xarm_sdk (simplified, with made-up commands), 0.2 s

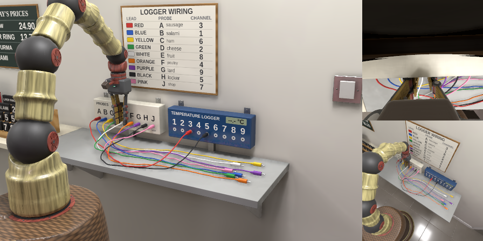R 638 181 93, 1 0 -100, -1 -100 0, 22. Base. Camera -637 -837 549, 83 48 -28, 49 -87 -3
arm.set_servo_cartesian([637.8, 180.5, 93.4, -179.8, -0.8, -0.5])
arm.set_gripper_position(140)
base.move(0.0, 0.0, 0.0)

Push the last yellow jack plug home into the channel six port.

arm.set_servo_cartesian([632.3, 180.4, 103.3, -179.8, -0.7, -0.5])
